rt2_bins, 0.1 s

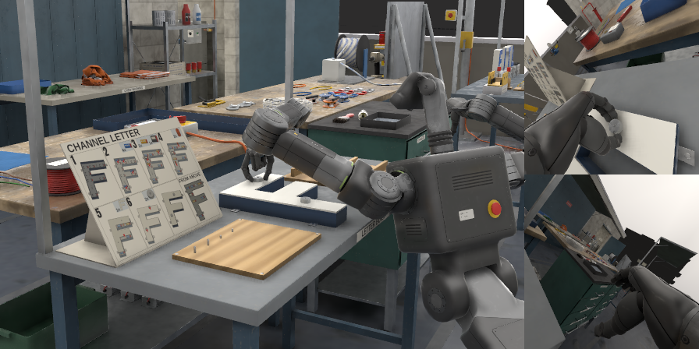R 480 -396 160, 60 -23 -77, 72 -26 64, 86, tips 15 -4 124, 21 98 125, 4 97 125, -13 98 122, -27 94 107. L 537 321 47, 1 2 -100, -24 -97 -2, 30, tips 14 -24 124, 24 -69 125, 6 -69 125, -10 -42 58, -22 -41 52. Base. Camera -1150 1290 566, 84 -49 -25, -50 -86 1

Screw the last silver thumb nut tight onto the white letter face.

0 128 128 128 128 128 128 26 128 128 128 128 128 128 128 128 128 128 128 128 128 128 128 128 127 128 129 128 150 174 128 128 128 128 128 128 128 128 128 128 128 128 128 128 128 128 128 128
